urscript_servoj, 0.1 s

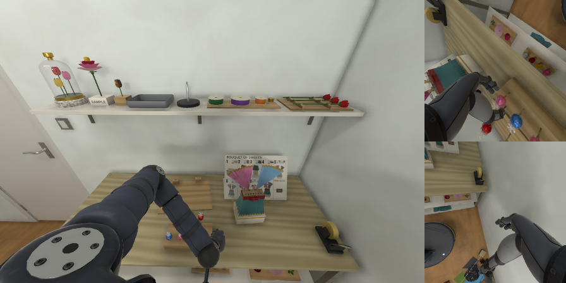R joints -46 83 61 131 86 -96 50, 331 -380 443, -41 11 -91, 88 -24 -42, 96, tips 15 -12 123, 21 106 124, 4 106 125, -13 107 122, -28 104 102. L joints 62 40 -125 113 8 -78 42, 382 247 109, 22 73 -65, -64 61 47, 44, tips 15 -17 124, 24 -76 125, 6 -77 125, -10 -40 66, -22 -39 60. Torso joints 910. Base. Head 34 32. Camera 125 50 844, 71 48 -52, 56 -83 0
servoj([-0.8101, 1.4557, 1.0595, 2.2933, 1.5067, -1.6756, 0.8761]) # right
rq_move(0) # right
set_thumb([0.015, -0.012, 0.123]) # right
set_index([0.021, 0.106, 0.124]) # right
set_middle([0.004, 0.106, 0.125]) # right
set_ring([-0.013, 0.107, 0.122]) # right
set_little([-0.028, 0.104, 0.102]) # right
servoj([1.0802, 0.6985, -2.1782, 1.9780, 0.1416, -1.3579, 0.7361]) # left
rq_move(138) # left
set_thumb([0.015, -0.017, 0.124]) # left
set_index([0.024, -0.076, 0.125]) # left
set_middle([0.006, -0.077, 0.125]) # left
set_ring([-0.010, -0.040, 0.066]) # left
set_little([-0.022, -0.039, 0.060]) # left
set_torso([0.910])
set_base([0.000, 0.000, 0.0000])
set_head([0.5962, 0.5507])

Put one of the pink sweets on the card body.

servoj([-0.8095, 1.4557, 1.0603, 2.2932, 1.5074, -1.6768, 0.8759]) # right
servoj([1.0407, 0.7308, -2.1451, 1.9489, 0.1085, -1.3201, 0.7087]) # left
set_thumb([0.015, -0.018, 0.125]) # left
set_little([-0.022, -0.040, 0.059]) # left
set_base([0.000, 0.000, -0.0001])
set_head([0.5941, 0.5511])
